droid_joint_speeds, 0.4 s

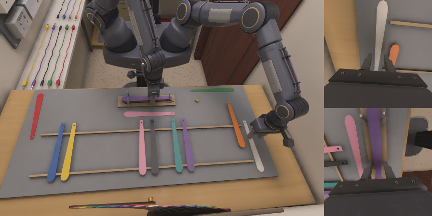R joints -53 51 -27 108 6 36 117, 383 8 874, 0 0 -100, -100 -1 0, 34. L joints 18 56 -7 52 -14 65 -17, 599 431 873, 0 0 -100, 0 -100 0, 35. Torso joints 530. Base. Camera 857 -36 1552, -52 10 -85, 8 99 7

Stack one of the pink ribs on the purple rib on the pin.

[-0.06, -0.14, -0.06, -0.09, -0.04, 0.24, 0.01, 0.69, 0.00, 0.00, 0.00, 0.00, 0.00, 0.00, 0.00, 0.68, 0.000, 0.000, 0.000, 0.000]
